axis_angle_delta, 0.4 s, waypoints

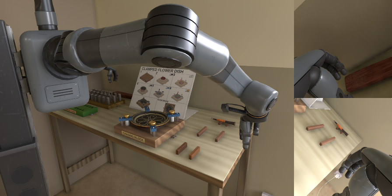R 581 -420 104, 0 -1 -100, 82 57 0, 44, tips 16 16 123, 26 77 124, 6 77 125, -13 40 66. L 532 722 150, 0 0 -100, -86 -52 0, 44, tips 17 -17 124, 26 -77 124, 6 -77 124, -13 -40 66. Base. Camera -27 -775 469, 48 82 -29, 85 -52 -4

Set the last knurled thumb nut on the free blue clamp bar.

right position: 0.0 0.0 0.0; thumb: -0.1 -0.1 0.0; index: 0.0 0.0 0.0; middle: 0.0 0.0 0.0; ring: 0.0 0.1 -0.1
left position: 0.0 0.0 0.0; gripper: 4.4; thumb: 0.0 0.0 0.0; index: 0.0 0.0 0.1; ring: 0.0 0.0 -0.1
base: 1.1 0.0 0.9
